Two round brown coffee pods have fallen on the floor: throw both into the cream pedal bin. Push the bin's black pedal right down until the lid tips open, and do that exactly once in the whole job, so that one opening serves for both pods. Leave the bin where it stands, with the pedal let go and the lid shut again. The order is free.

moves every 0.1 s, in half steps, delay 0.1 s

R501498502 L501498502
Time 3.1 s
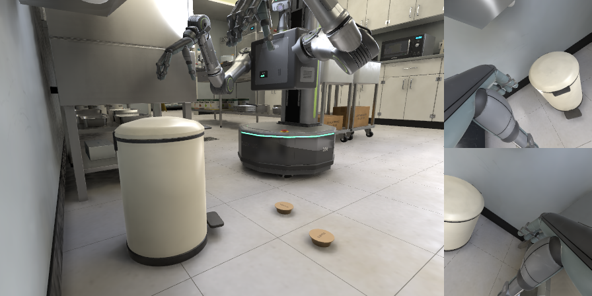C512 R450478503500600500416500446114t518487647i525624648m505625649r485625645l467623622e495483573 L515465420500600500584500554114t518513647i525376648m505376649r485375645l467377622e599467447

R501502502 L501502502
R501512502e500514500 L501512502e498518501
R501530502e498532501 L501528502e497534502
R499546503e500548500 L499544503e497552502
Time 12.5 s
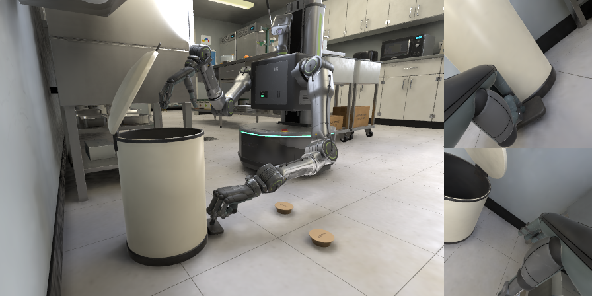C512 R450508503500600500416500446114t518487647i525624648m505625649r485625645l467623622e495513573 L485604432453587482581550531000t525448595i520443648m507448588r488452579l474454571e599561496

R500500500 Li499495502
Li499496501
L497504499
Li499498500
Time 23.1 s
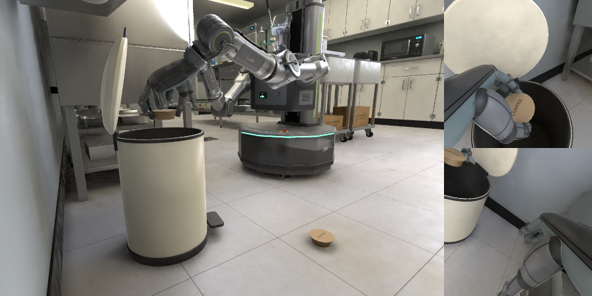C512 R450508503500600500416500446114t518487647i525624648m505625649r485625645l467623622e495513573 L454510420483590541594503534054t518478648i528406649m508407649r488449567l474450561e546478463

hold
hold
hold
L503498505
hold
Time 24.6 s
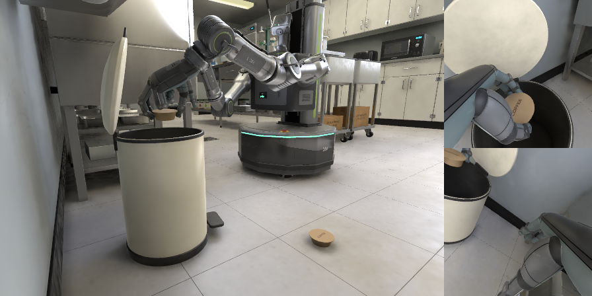C512 R450508503500600500416500446114t518487647i525624648m505625649r485625645l467623622e495513573 L454510420482590540594503534058t518481648i528405649m508404649r488449567l474450561e547479463

Lt500510500i500491500m500492500r500502505
Lt500511500i500490500m500491500r500501504l501502506
Li500494500r500501508l501501503
Li500499500m500498500r500501506l501503504
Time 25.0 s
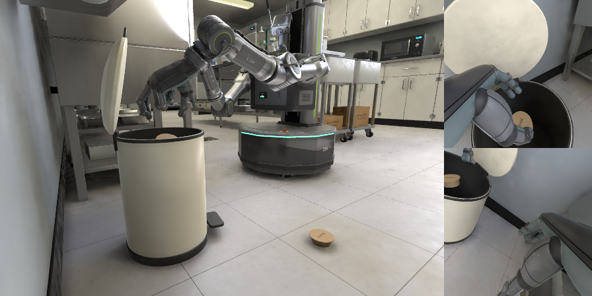C512 R450508503500600500416500446114t518487647i525624648m505625649r485625645l467623622e495513573 L454510420482590540594503534079t518492648i528394649m508395649r488451572l474452565e547479463

Lr500501505l501502503
Ll501501503
Lr500500502
Ll500500502
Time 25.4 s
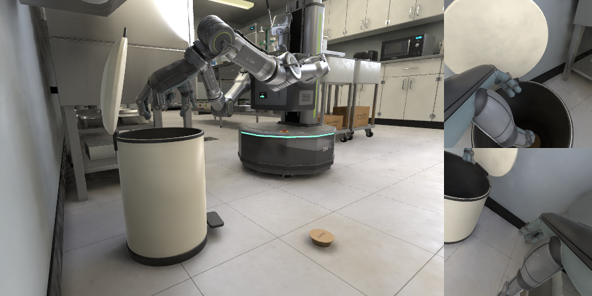C512 R450508503500600500416500446114t518487647i525624648m505625649r485625645l467623622e495513573 L454510420482590540594503534082t518494648i528394649m508394649r488452579l475454570e547479463

Ll500500502
Ll500499501
L504498502l500499501
L518498499499500503500t500504500i500496500m500497500
L540498492500502507500t500506500i500494500m500494500
L567498488500502512500
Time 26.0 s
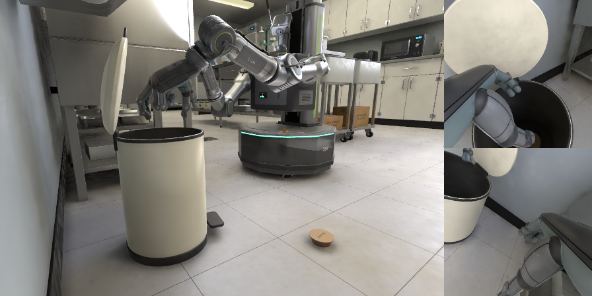C512 R450508503500600500416500446114t518487647i525624648m505625649r485625645l467623622e495513573 L456510419481590540594504534088t518497648i528391649m508391649r488452579l475454571e550483462

L586500488499502514500
L605502488499502517500
L617506486500504519500
L626512485500502519500
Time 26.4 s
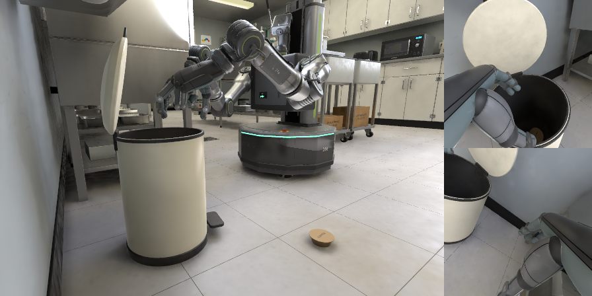C512 R450508503500600500416500446114t518487647i525624648m505625649r485625645l467623622e495513573 L473511416473588539593514533093t517499648i528389649m508388649r488452579l475454571e570498455

L629518486500502519500
L627528487500502516500
L624540489502502511500
L618552490502500508500
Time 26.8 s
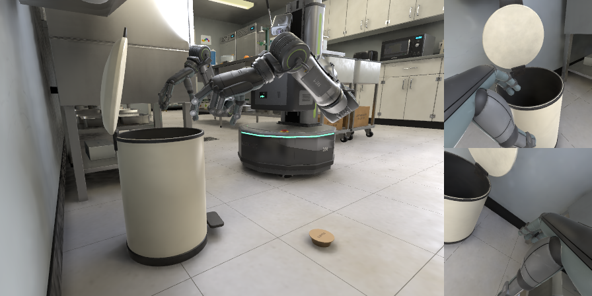C512 R450508503500600500416500446114t518487647i525624648m505625649r485625645l467623622e495513573 L495515414465586538592524532093t517500648i528389649m508388649r488452579l475454571e596507451

L611564491
L605574493503500501500
L597580495503500498500
L594586497504500495500
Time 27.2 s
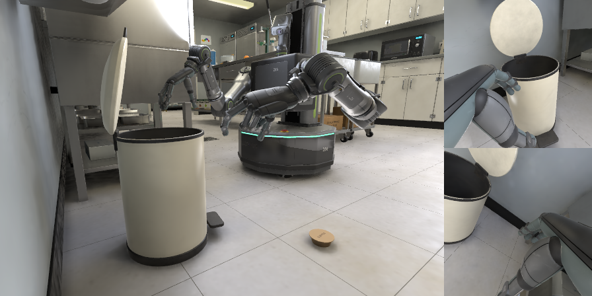C512 R450508503500600500416500446114t518487647i525624648m505625649r485625645l467623622e495513573 L513528412463585538591525533093t517500648i528389649m508388649r488452579l475454571e617512452

L591588499504500495500
L588590499505502492500
L586592500505502492500
L586594500505500492500
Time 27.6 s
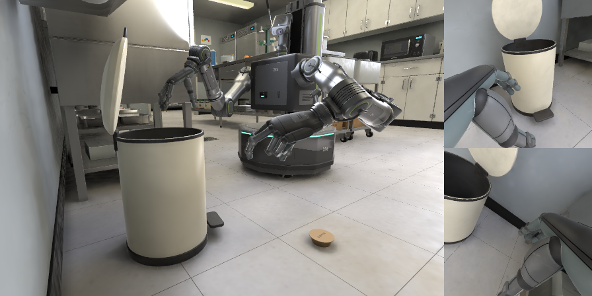C512 R450508503500600500416500446114t518487647i525624648m505625649r485625645l467623622e495513573 L529544412467585541592520533093t517500648i528389649m508388649r488452579l475454571e630516455

L585594502503500493500
L584594501502500492500
L583594502502500492500
L583594502504500491500
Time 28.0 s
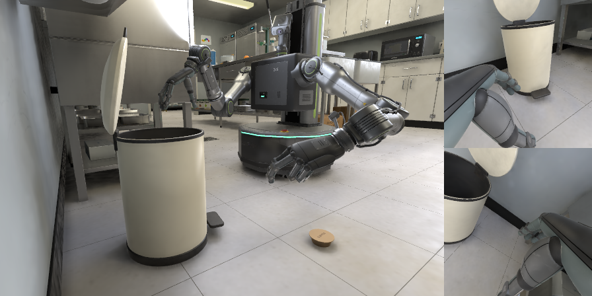C512 R450508503500600500416500446114t518487647i525624648m505625649r485625645l467623622e495513573 L544562412470585542593516534093t517500648i528389649m508388649r488452579l475454571e639520460

L583596502504498491500
L583594502504498491500
L583596502504498491500
L577590500502500492500
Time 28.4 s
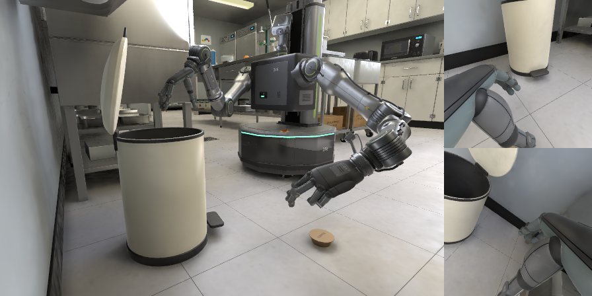C512 R450508503500600500416500446114t518487647i525624648m505625649r485625645l467623622e495513573 L559579412474586544593510535093t517500648i528389649m508388649r488452579l475454571e644524464

L568580501502500492500
L555564502500500493500
L543550502
L532532502500500496500
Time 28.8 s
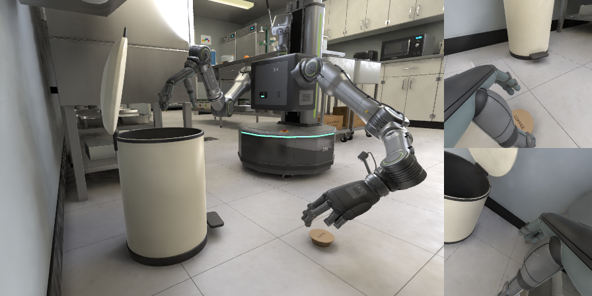C512 R450508503500600500416500446114t518487647i525624648m505625649r485625645l467623622e495513573 L570592413477586545593506535093t517500648i528389649m508388649r488452579l475454571e645528466

L517516501
hold
hold
hold
hold
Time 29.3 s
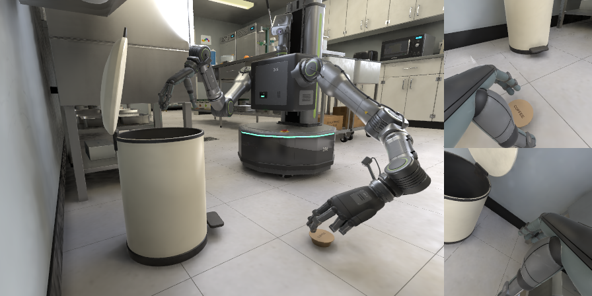C512 R450508503500600500416500446114t518487647i525624648m505625649r485625645l467623622e495513573 L572595413478586545593505535093t517500648i528389649m508388649r488452579l475454571e645528467

hold
L498496501
L497496499
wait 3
L486514497
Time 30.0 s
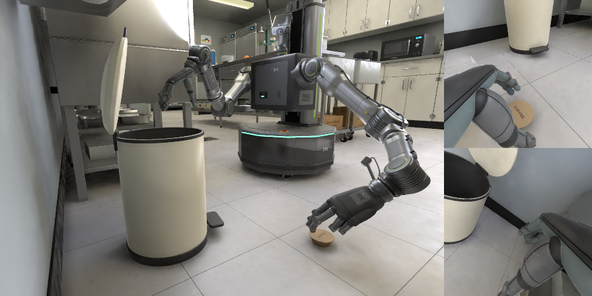C512 R450508503500600500416500446114t518487647i525624648m505625649r485625645l467623622e495513573 L572595413478586545593505535093t517500648i528389649m508388649r488452579l475454571e644528467

L474532492
L473546493
L484546496t500498500i500503500m500502500
L493538500t500497500i500502500m500501500
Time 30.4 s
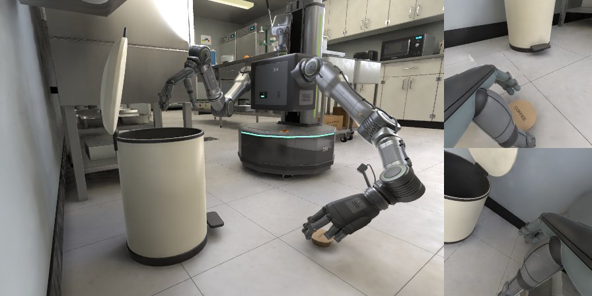C512 R450508503500600500416500446114t518487647i525624648m505625649r485625645l467623622e495513573 L568602411478586546593505535092t517499648i528389649m508389649r488452579l475454571e635531466

L498528501t501493501i500504501m500503500r500500498l500500498
L500516500t500499500i500501500m499500500r500500499l501500500
L500504500t500501500m500501500
Lm500501500r500500501l500500501
